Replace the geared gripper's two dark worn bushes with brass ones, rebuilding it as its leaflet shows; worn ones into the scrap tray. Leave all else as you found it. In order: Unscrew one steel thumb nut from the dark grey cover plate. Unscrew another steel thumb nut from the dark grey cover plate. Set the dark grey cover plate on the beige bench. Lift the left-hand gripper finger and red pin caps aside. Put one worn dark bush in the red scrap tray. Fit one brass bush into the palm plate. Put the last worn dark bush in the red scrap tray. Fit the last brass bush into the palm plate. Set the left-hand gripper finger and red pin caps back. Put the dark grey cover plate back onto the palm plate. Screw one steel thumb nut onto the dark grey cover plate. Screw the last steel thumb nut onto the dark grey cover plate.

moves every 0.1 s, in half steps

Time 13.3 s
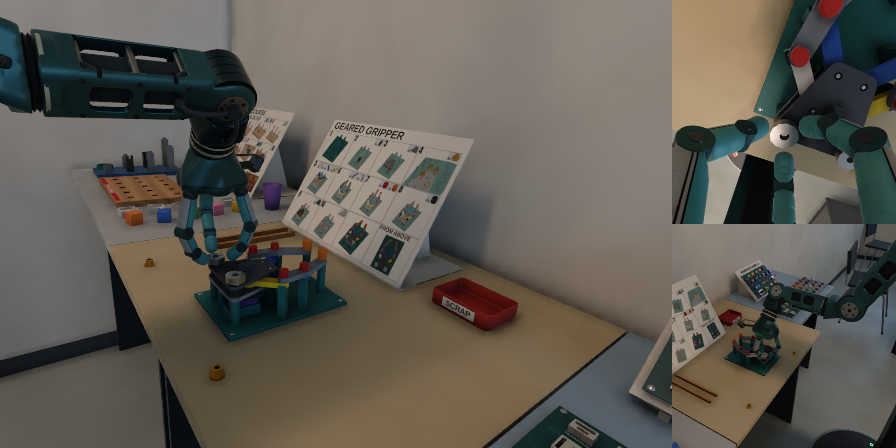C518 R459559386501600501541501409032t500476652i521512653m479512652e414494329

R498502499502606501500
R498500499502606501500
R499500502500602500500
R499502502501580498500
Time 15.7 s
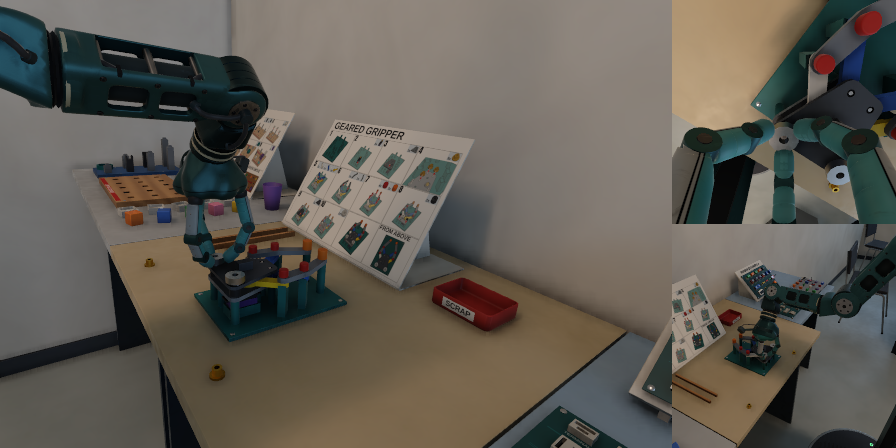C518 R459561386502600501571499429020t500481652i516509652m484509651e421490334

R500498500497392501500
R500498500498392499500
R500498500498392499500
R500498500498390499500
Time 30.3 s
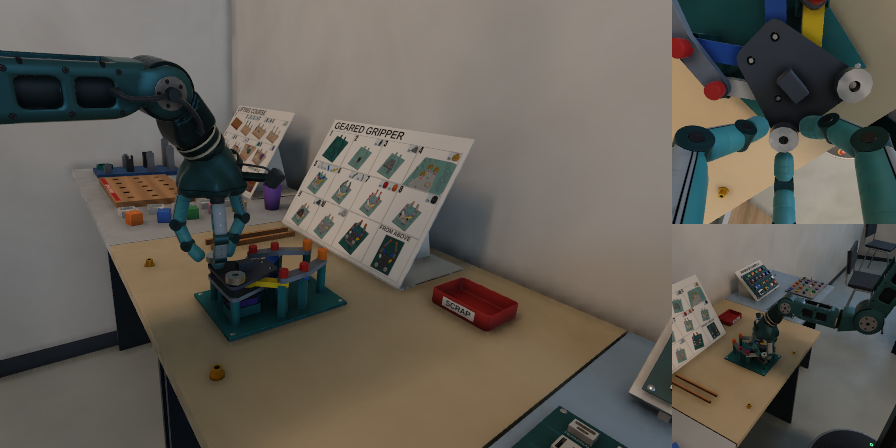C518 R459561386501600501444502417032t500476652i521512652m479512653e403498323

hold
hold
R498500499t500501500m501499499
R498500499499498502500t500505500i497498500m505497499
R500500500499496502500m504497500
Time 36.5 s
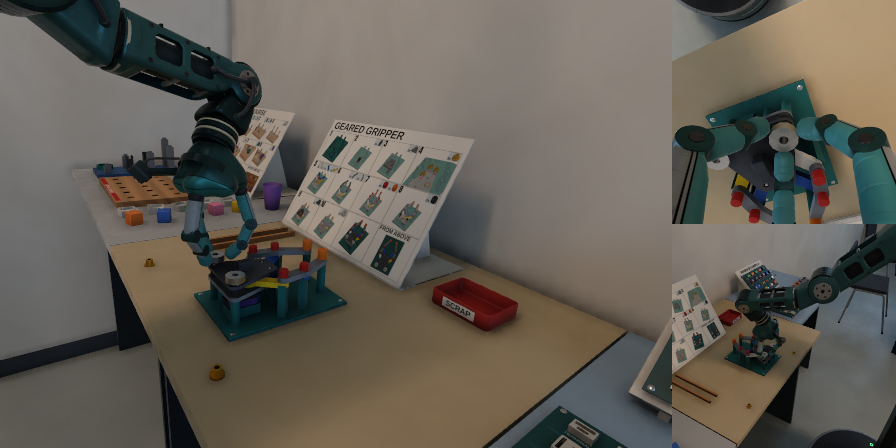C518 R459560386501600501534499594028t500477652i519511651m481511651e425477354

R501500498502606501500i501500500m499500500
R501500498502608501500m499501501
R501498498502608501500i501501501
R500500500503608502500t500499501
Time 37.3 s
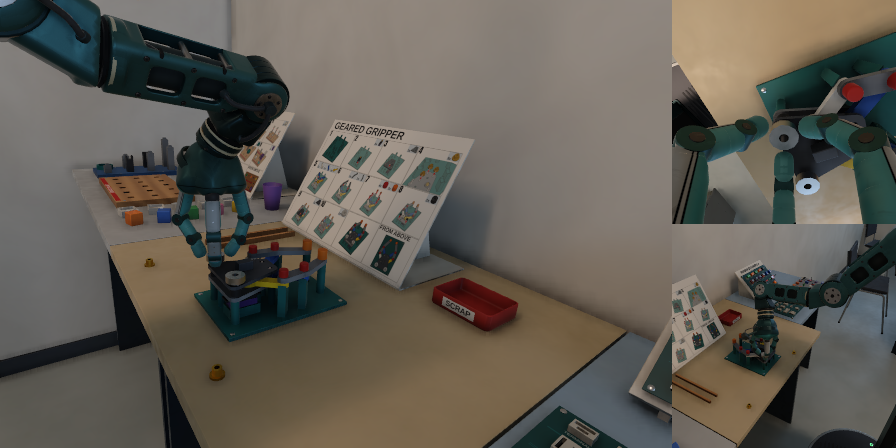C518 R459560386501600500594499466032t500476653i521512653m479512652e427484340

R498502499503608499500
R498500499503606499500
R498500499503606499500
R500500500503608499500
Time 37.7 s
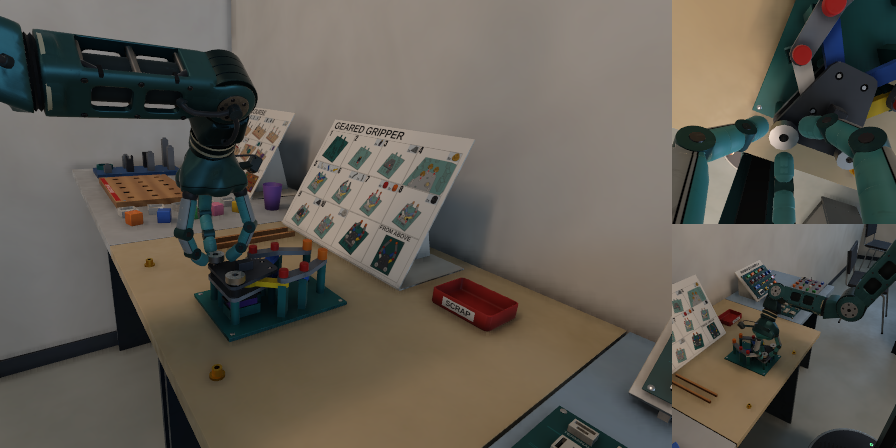C518 R459560386501600500551500414032t500476653i521512653m479512652e416493330

R500502500503608499500
R500500500503606499500
R498500499502604501500
R498502499500596500500
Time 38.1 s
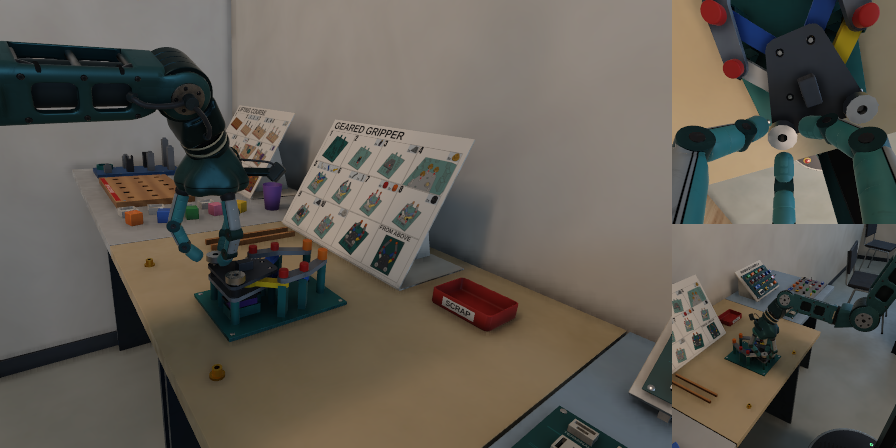C518 R459560386500600501467501405032t500476653i521512653m479512652e406497324

R499506502501570498500
R501506503501540498500
R500504500500518500500
hold
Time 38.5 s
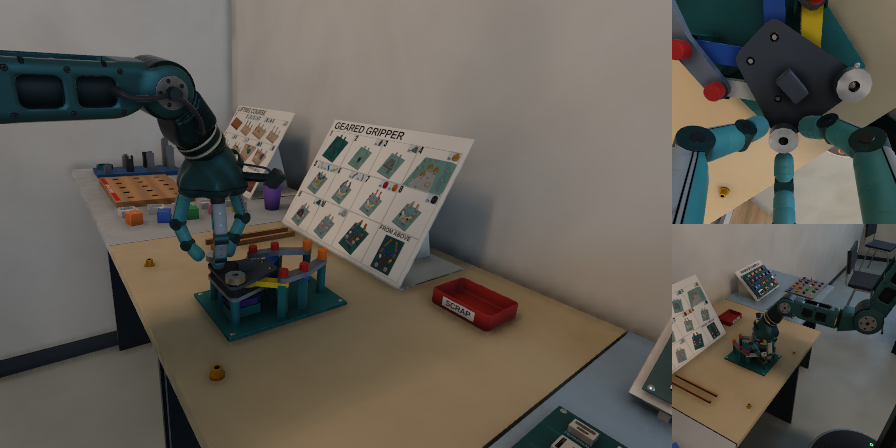C518 R459560386501600501443501418032t500476653i521512653m479512652e403498323

hold
Rt500501500i499500500
R497500501500498500500t500506500i495497500m504498500
R497502501500496500500
R500502500500496500500t500506500i495497500m504497500
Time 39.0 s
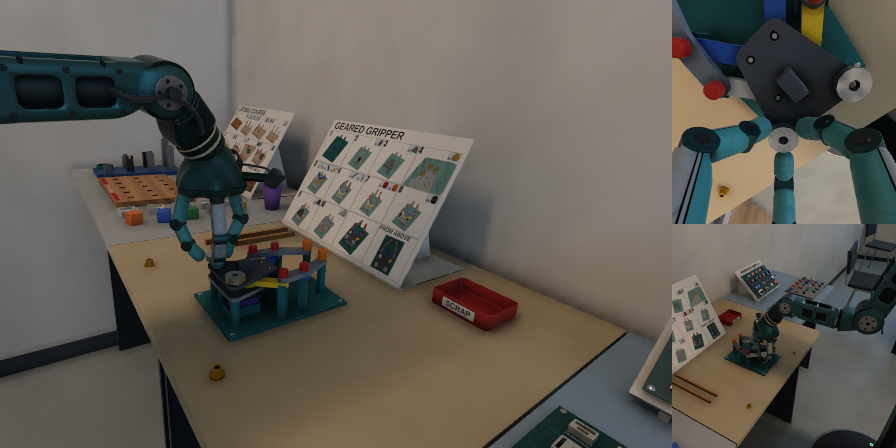C518 R459561386501600501445502417026t500479653i518510653m481511653e403498323

R501500498500496500500t500500499i499500499m504497500
R498500499500496500500t500502499i498499499m501500500
R498502499500490500500t500509496i491495495m508496496
R500500500500458500500t500514495i485491493m513493493
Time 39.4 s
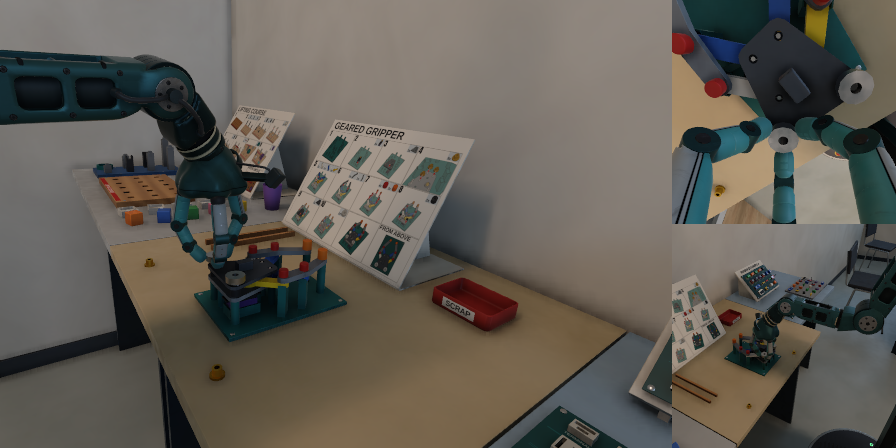C518 R459561386501600501448502414023t500479653i517510653m483510653e403498323

R501500498498426499500t500514494i485491492
R500500500498404499500m513493493
R500500500498396499500t500515493i483490491m514491492
R500500500498392499500t500517493i481489490m516491491
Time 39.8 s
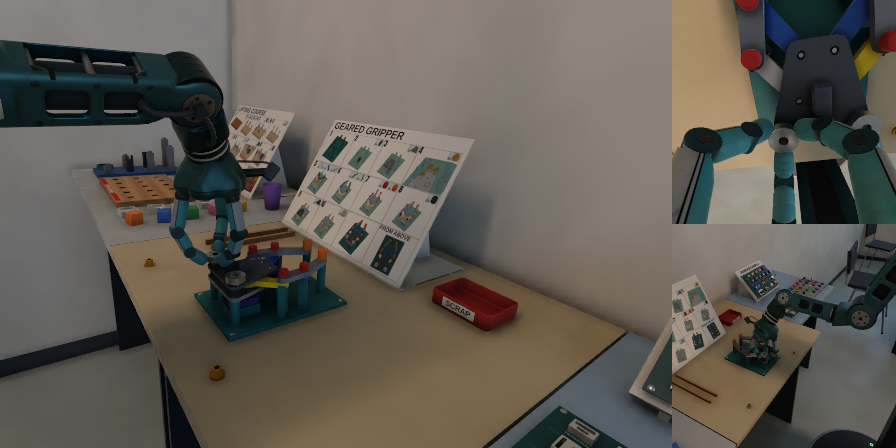C518 R459561386502600501509500400021t500480653i517510652m484509652e409496326

R500500500498390499500t500517492i480488489m517490490
R500500500497390501500
R500500500497390501500i480488488
R500498500497392501500i480488488
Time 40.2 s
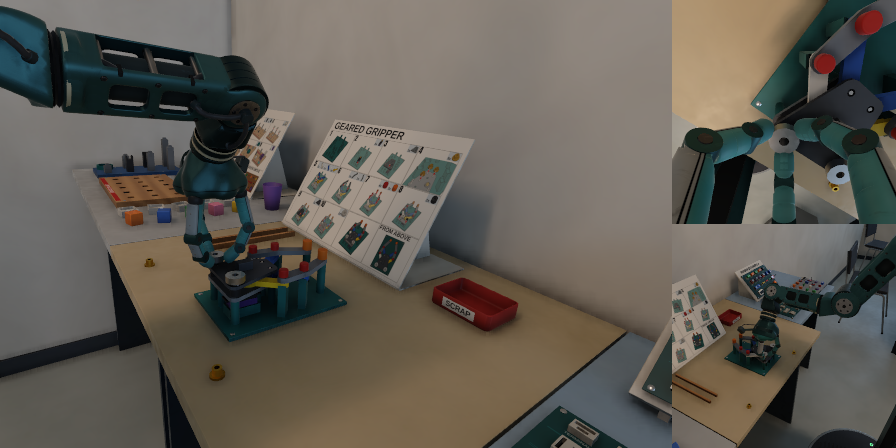C518 R459561386502600501578499437021t500481652i517510653m484509652e421490334

R500498500497392501500
R500500500497392501500
R500498500498392499500
R500498500498390499500
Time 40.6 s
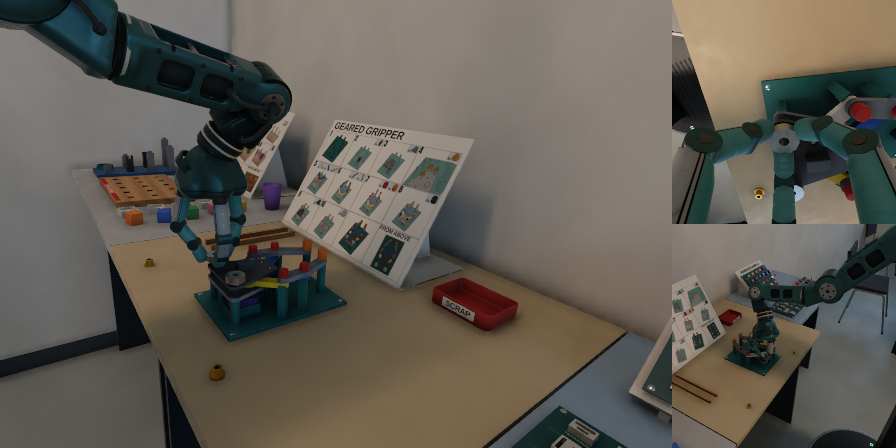C518 R459561386502600501599498511021t500481652i517510652m484509652e430480345

R500500500498392499500
R497498501498392499500
R497498501498392499500
R500498500497390498500
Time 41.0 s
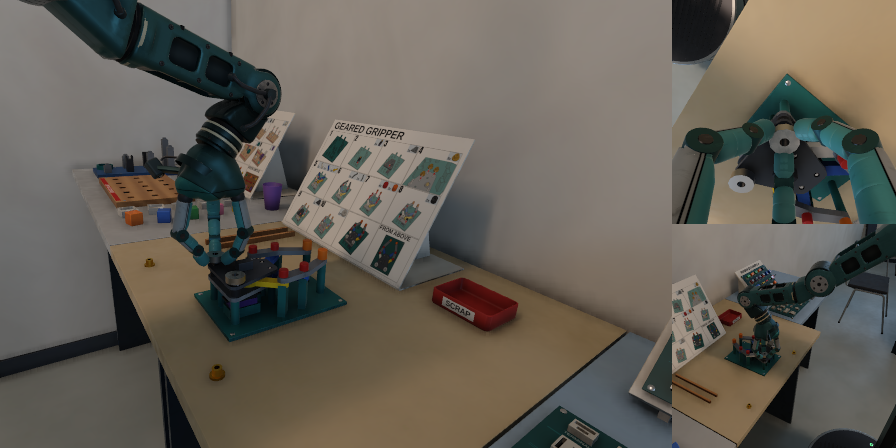C518 R459561386501600502562498578021t500482652i516509652m484509652e430474354

R500500500497390498500
R499500502497392498500
R497500501499392497500
R498500499499392497500
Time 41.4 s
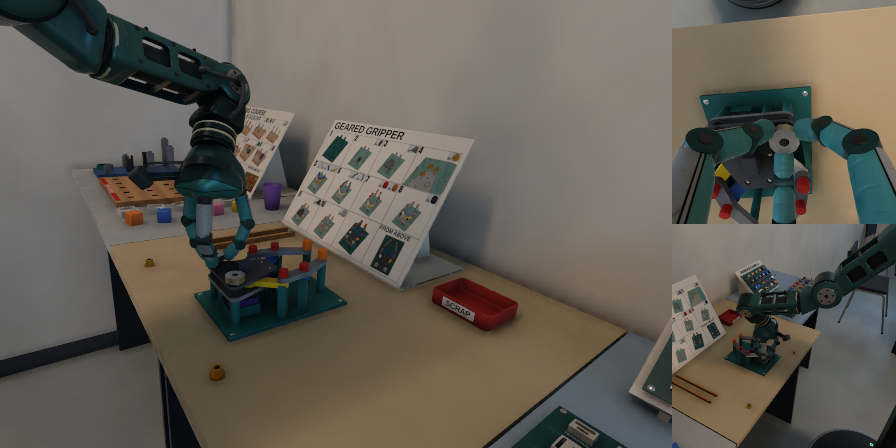C518 R459561386501600501487499599021t500482652i516509652m484509652e420481352

R498500499499392497500
R498500499499390497500
R498500499499390497500
R498500499499390497500
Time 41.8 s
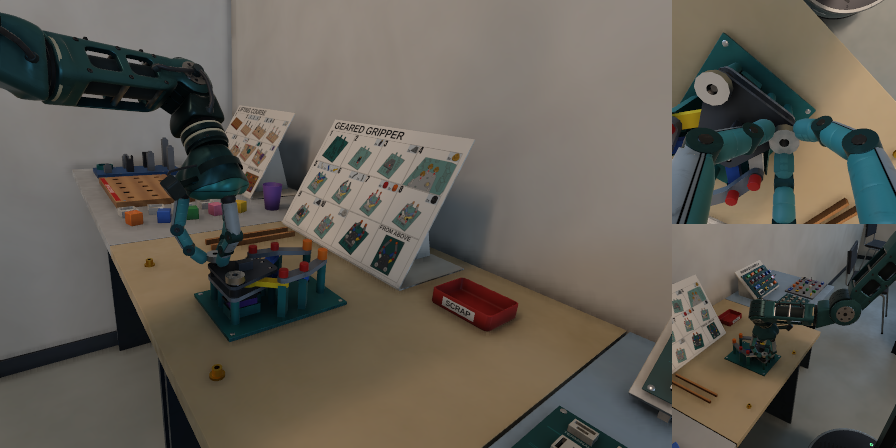C518 R459561386501600501420500561021t500482652i516509652m483510652e410491341

R498500499499390497500
R498500499500392500500
R498500499500392500500i481488489m519490489
R498500499501396498500
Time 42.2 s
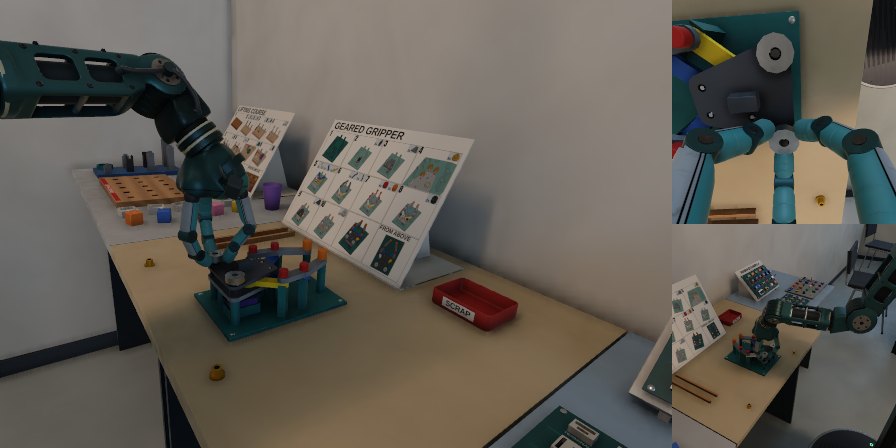C518 R459561386501600500400501496021t500482652i516509652m484510652e404496330

R498500499503400499500
R498496499503422499500
R498492499503458499500
R498490499
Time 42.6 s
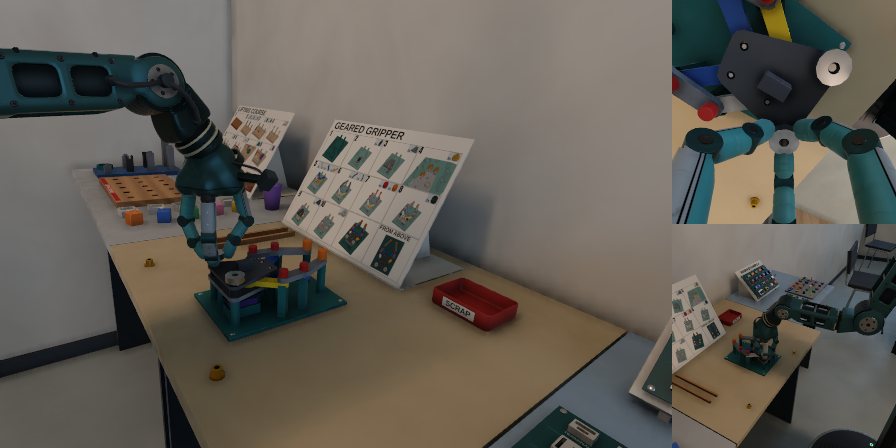C518 R459560386502600500423501436021t500482652i516509652m484509652e402498324

hold
Rt500511495i486491493m514493493
Ri486491493m514493493
Rm514493493
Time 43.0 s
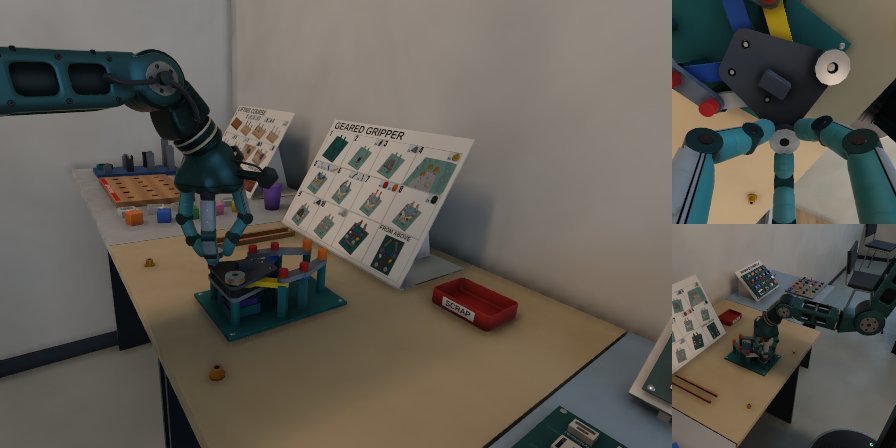C518 R459559386502600501423502436021t500482652i516510653m484509652e402498324

R500498500m514493493
R500494500
R493490507
R479490520500502500500
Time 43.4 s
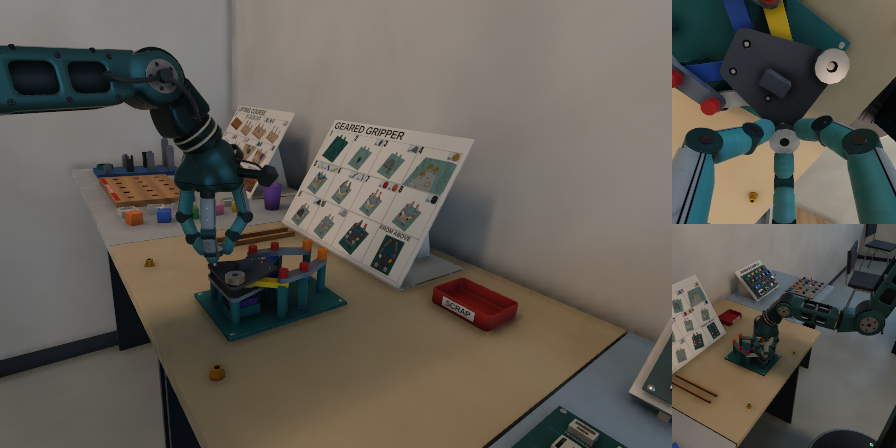C518 R459558386501600501423502436021t500482652i517510653m484509652e402498324

R468494529500510500500
R464504531500524500500
R459516535499534502500
R452526542499538502500i484490491m515493492
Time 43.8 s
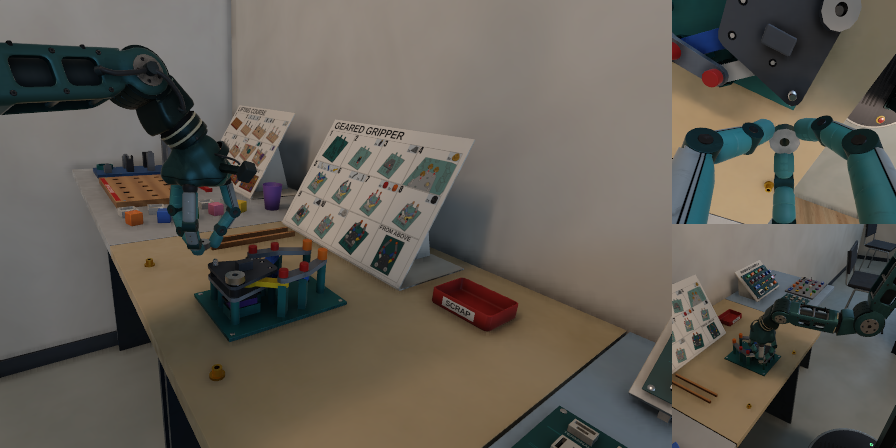C518 R451559393501600500414501448021t500482652i517510653m484509652e400497327

R449530547499538502500t500513494i482489490m517492491
R450530546500540500500t500514494i481488489m518491490
R453530541500536500500t500515493i480488488m519490489
R459534535502530501500m519490489
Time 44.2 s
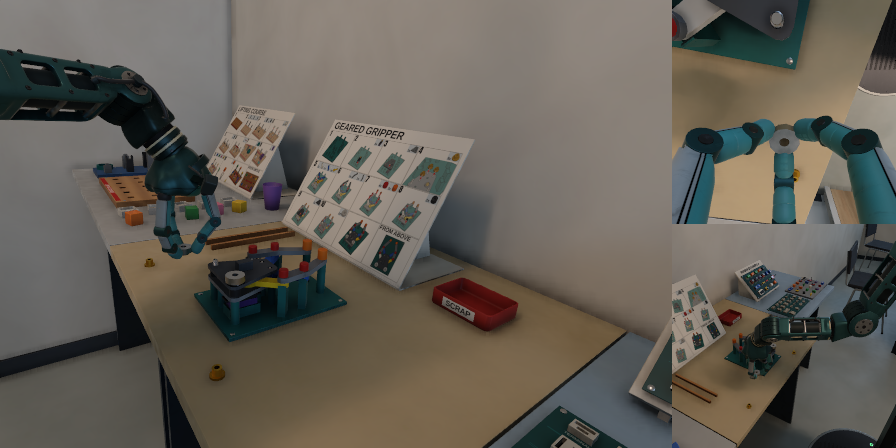C518 R442565401501600500404501471021t500482652i516509653m484509652e400495337

R468538529501522503500t500513494i482490490m517492491
R475546522t500514493i481489489m518491490
R484546513500502500500t500515493i480488488m519490489
R491540506m519490489
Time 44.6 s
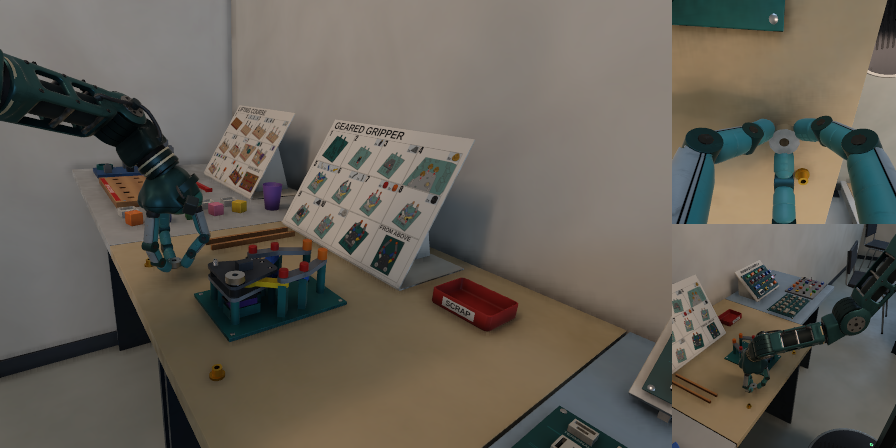C518 R435575407500600499401500483021t500482652i516509652m484509652e400491346

R499526502m519491489
Rm519491489
Rt500513494i482490490m517492491
Rt500512495i484491491m515493492
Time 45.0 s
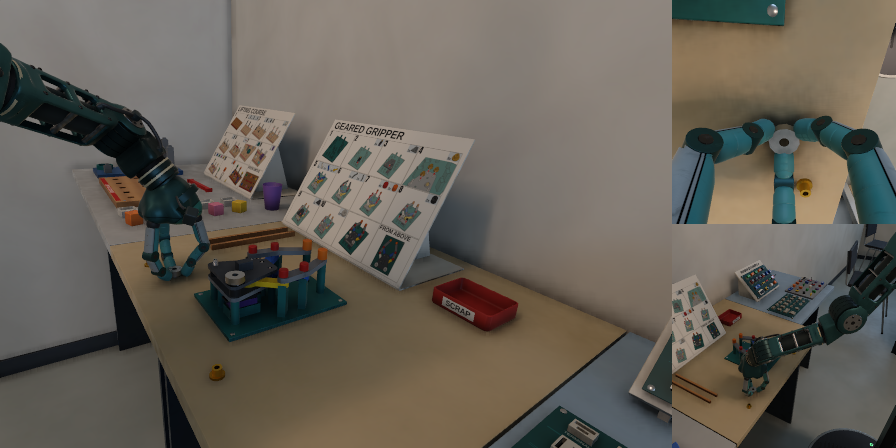C518 R435578407500600500401500483021t500482652i516509652m484509652e400490348

Rt500511495i486492492m514494493
Rt500506498i492495497m508496497
Rt500501500i499499500m501499500
Rt500499500i501500500m499500500
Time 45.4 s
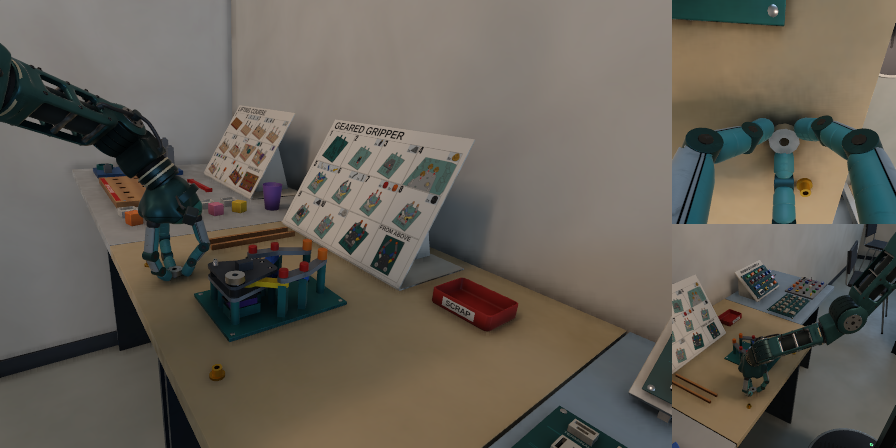C518 R435578407500600500401500483023t500481653i517510653m483510652e400490348

Rt500499499
Rt500498499i502501499m499501499
Rt500498500i502501500m498501500
Rt500497500i503502500m497502500
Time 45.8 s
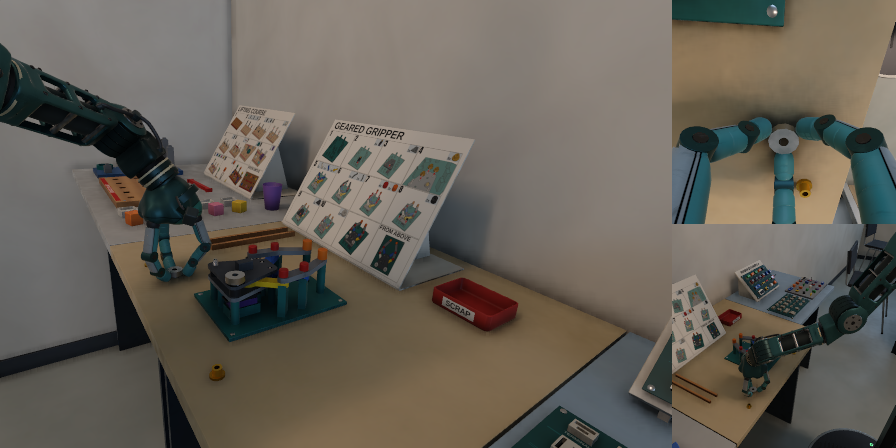C518 R435578407500600500401500483027t500478652i519511652m481511652e400490348

Rt500497500i503502500m499501500
Rt500497500i502501500
Rt500499500
Rt500501500
Rt500501500
R500494500
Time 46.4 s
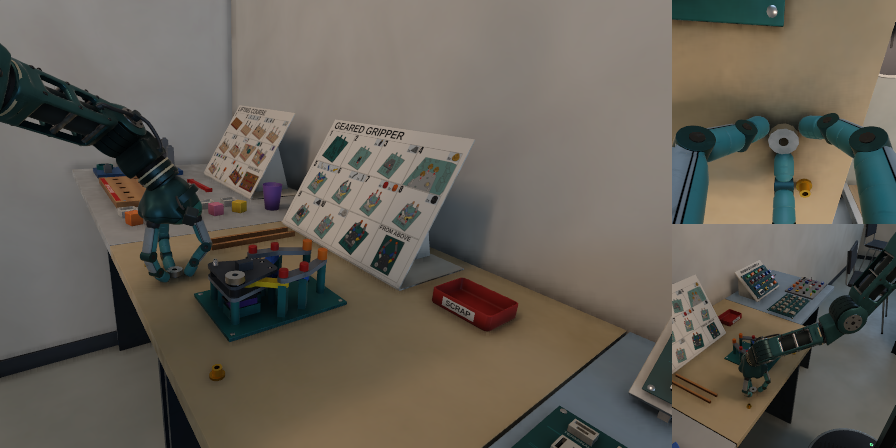C518 R435578407500600500401500483031t500476652i521512652m480512652e400490348

R500482500
R504464498
R512442489
R521436476500502500500t500499500m499500500
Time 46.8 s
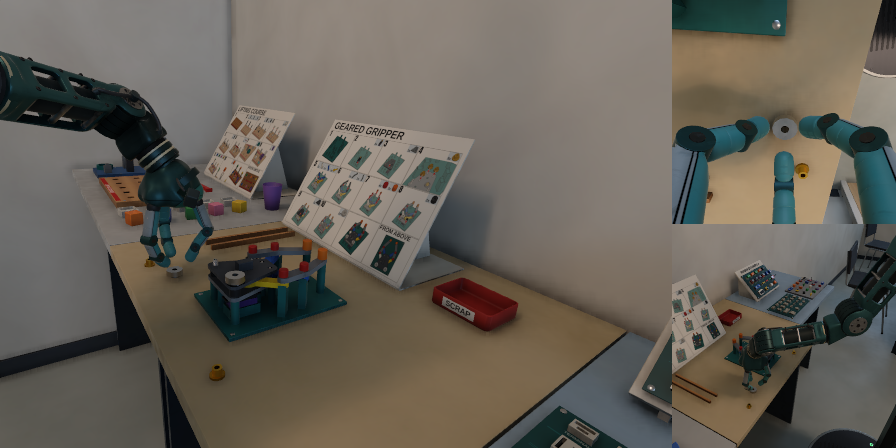C518 R437569405500600500401500483031t500476652i521512652m480512652e399492343

R528448469500508500500
R530466470500516500500
R525480478499526502500
R518488483499534502500
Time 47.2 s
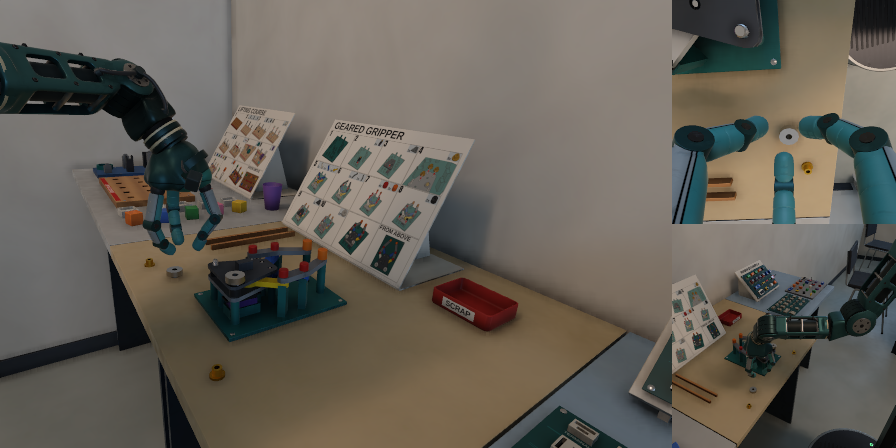C518 R442562400500600500400500497032t500475652i521512652m479512652e400494338

R518490483498538499500
R518490481498540499500
R519488479498538499500
R523490477500538500500
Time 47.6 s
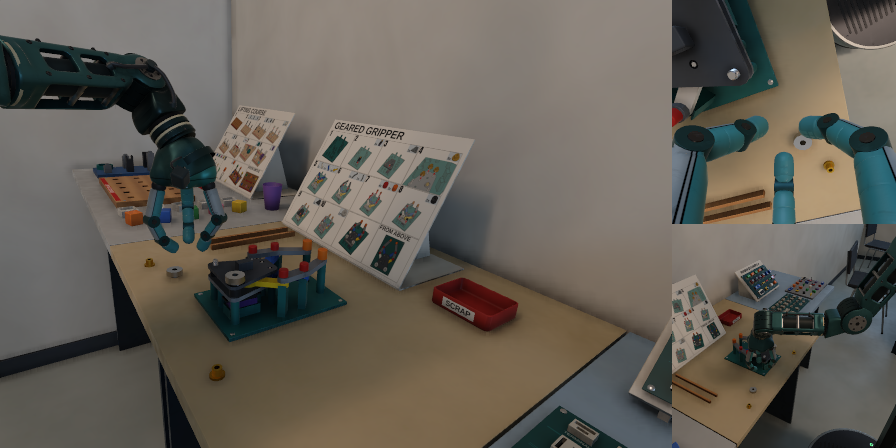C518 R446560395500600500403500525032t500475652i521512652m479512652e402493340

R527490475500538500500
R529490471500538500500
R530490470497538501500
R531492468497538501500
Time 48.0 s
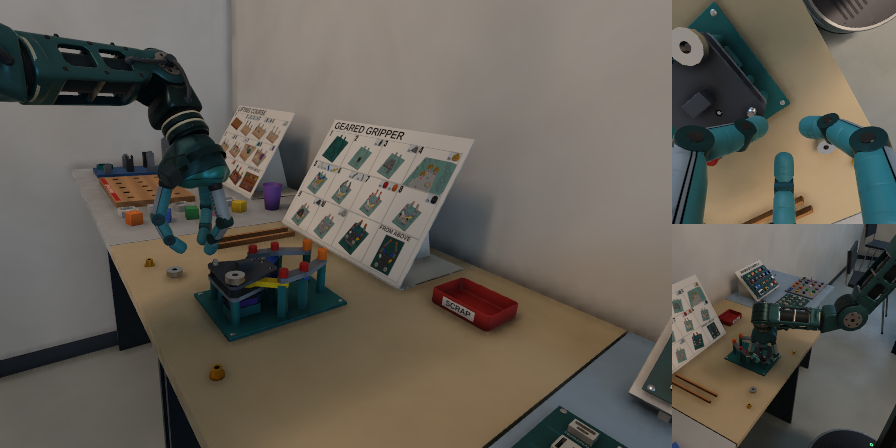C518 R452558389500600499414500552032t500475652i521512652m479512652e406492341

R531492468500536500500
R530492470500536500500
R528490473500538500500
R524492475498538499500
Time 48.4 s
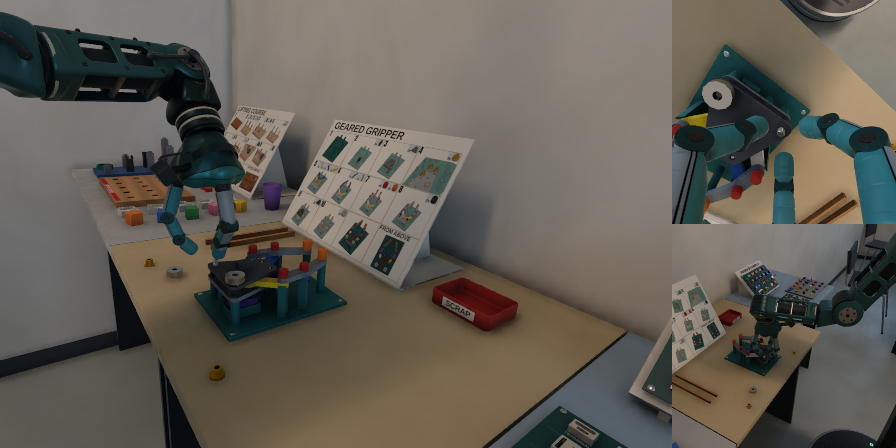C518 R458556384500600500429500570032t500475652i521512652m479512652e410491341

R520496477498538499500
R521496480499538502500
R520496482499538502500
R518496481500536500500
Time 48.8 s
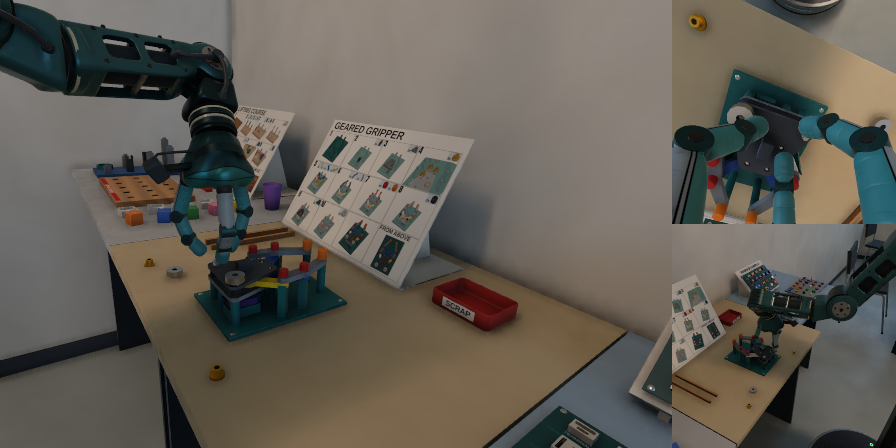C518 R463555379499600500454500589032t500475652i521512652m479512652e415488343

R517496482500534500500
R523500477498528499500
R535508466
R534516465500504500500
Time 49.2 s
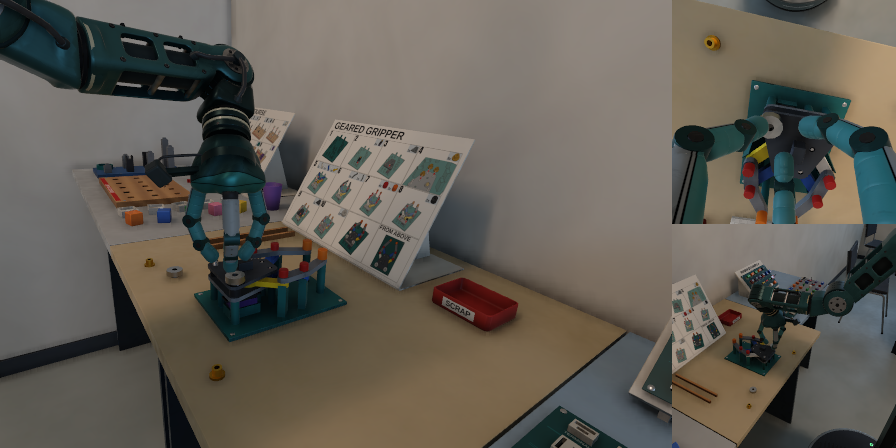C518 R468556374500600499469501595032t500475652i521512652m479512652e419487343

R519522479
R504522493500520500500
R500512500500564500500
R501502503498598499500
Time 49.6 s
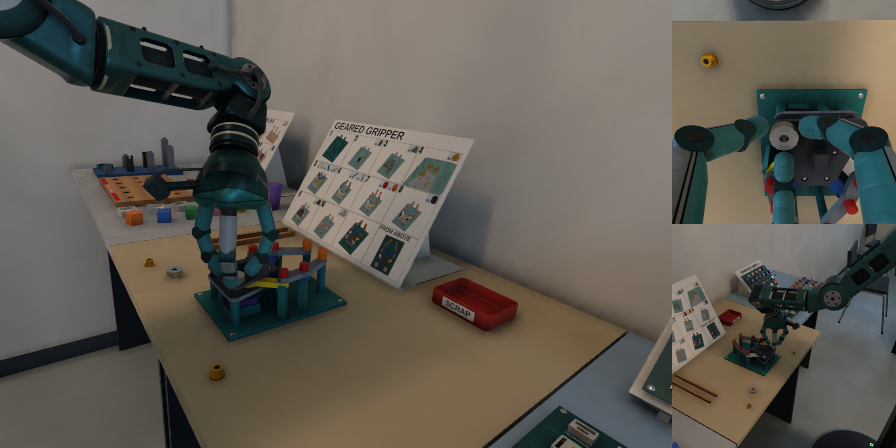C518 R470560371499600500489500599032t500475652i521512652m479512652e424484344

R502498501498610499500
R501500498500612500500
R501500498500614500500
R501498498500614500500
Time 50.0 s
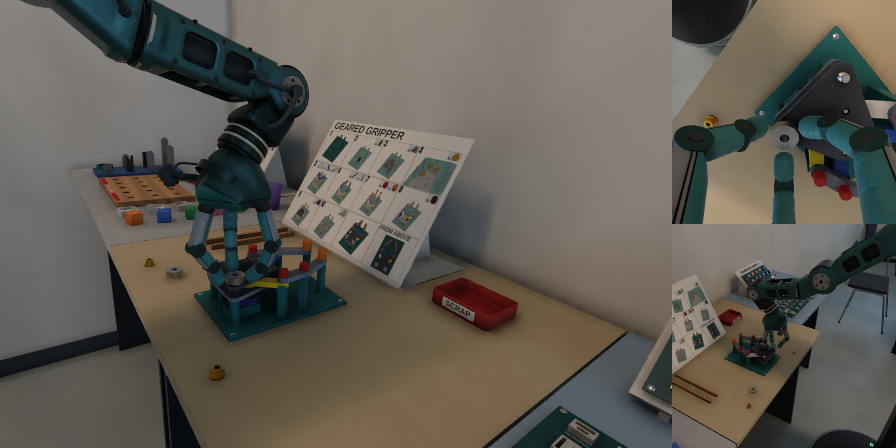C518 R470560372500600499573501569032t500475652i521512652m479512652e435475347

R501498498500612500500
R501500498500612500500
R500500500500612500500
R500500500500612500500
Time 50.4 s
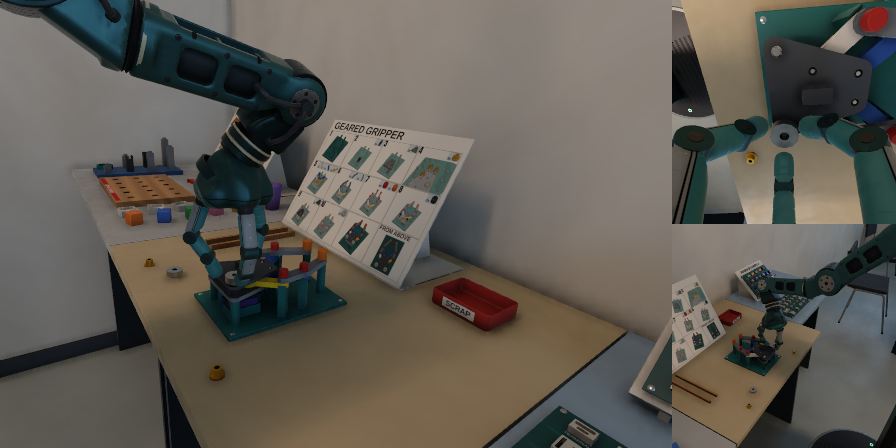C518 R470560372500600499600500494032t500475652i521512652m479512652e436479339

R498500499501612498500
R499500497501614498500
R499500497501614498500
R498500499501592498500
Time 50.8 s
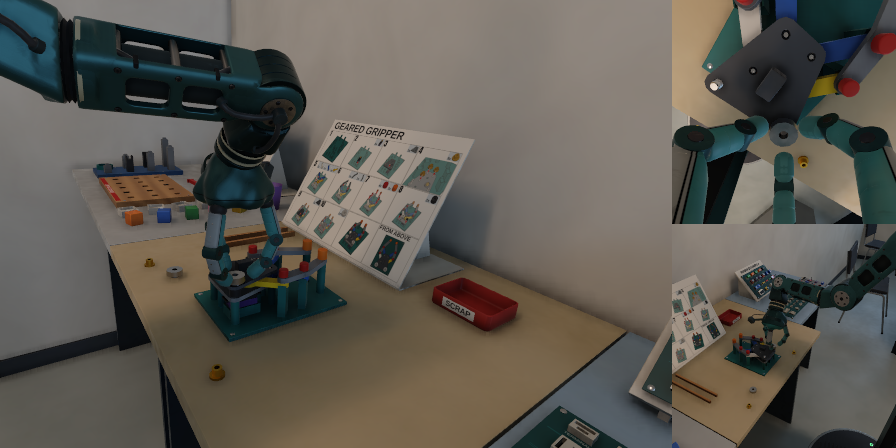C518 R470559371499600499564500423032t500475652i521512652m479512652e426489329

R497500501500548500500
R499500502500514500500
hold
hold
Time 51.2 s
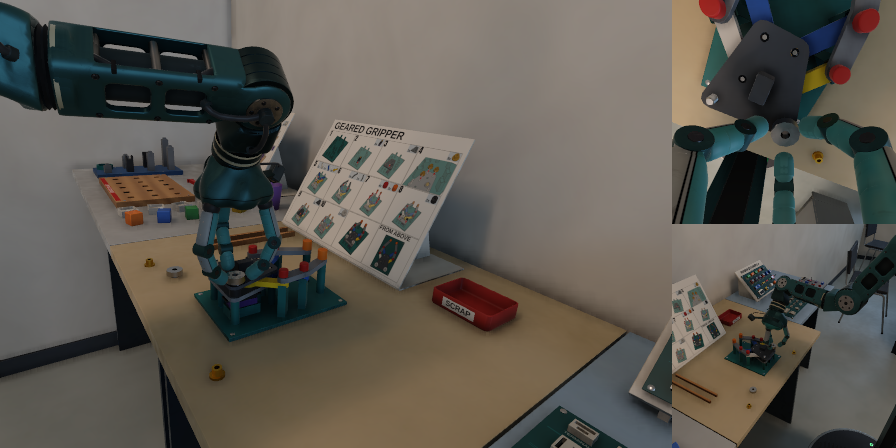C518 R470559372499600499554500416032t500475652i521512652m479512652e422491326

hold
R501500498501546498500
R501500498498592499500
R498500499498612499500
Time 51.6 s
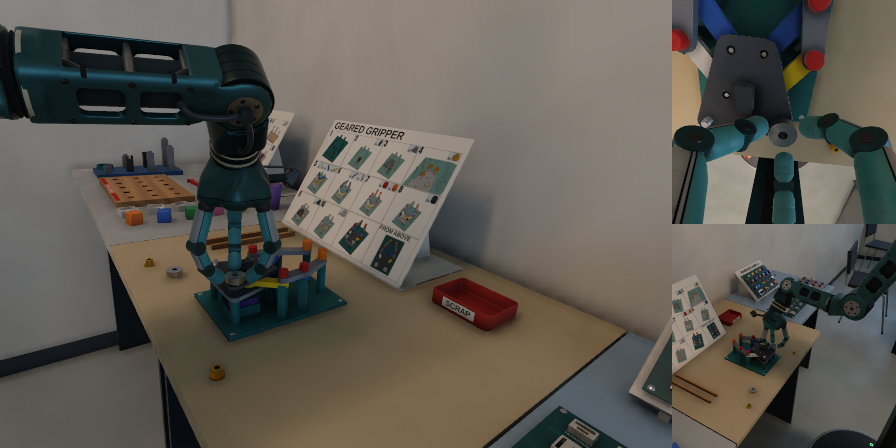C518 R470560371499600499525499403032t500475652i521512652m479512652e417494324

R497500501499612497500
R497500501499608497500
R500500500499602497500
R502506501501578498500
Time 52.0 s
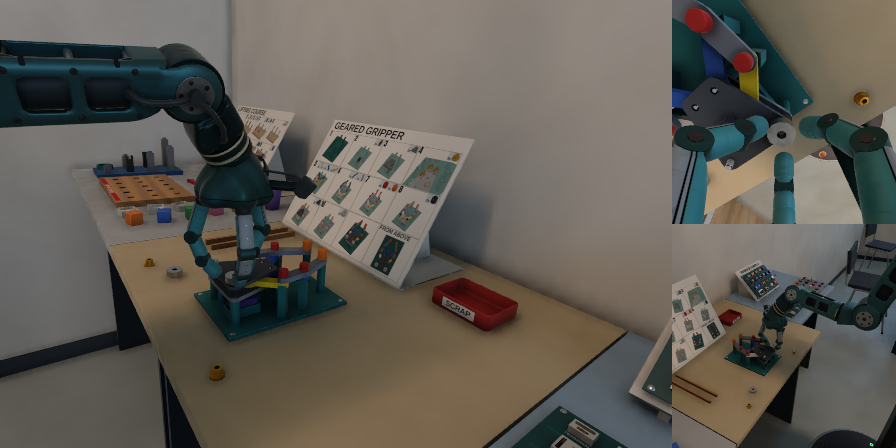C518 R470560371499600499443498418032t500475652i521512652m479512652e407498320

R501510503501550498500
R500510500499524497500
hold
hold
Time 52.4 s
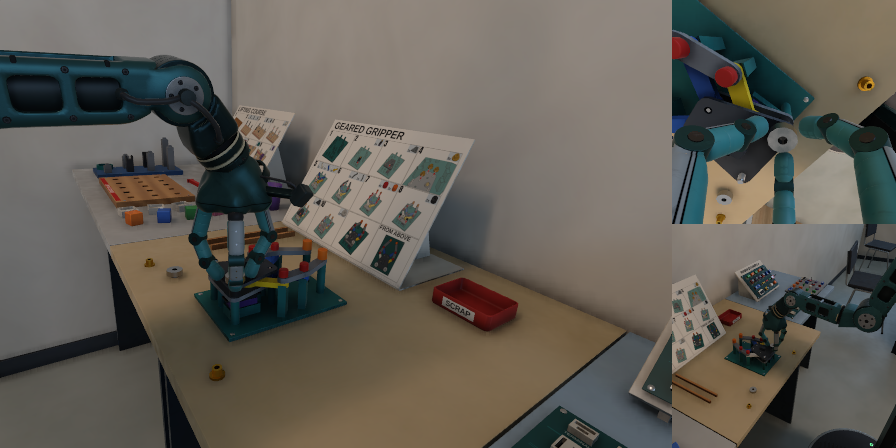C518 R470561371500600499431499428032t500475652i521512652m479512652e405498320

hold
R499500502t500504500i496498500m503498500
R499500502501498503500t500505500m504498500
R500500500501496503500t500505500i496498500m504498500
R501500498500496500500t500499500i498499500m504498500
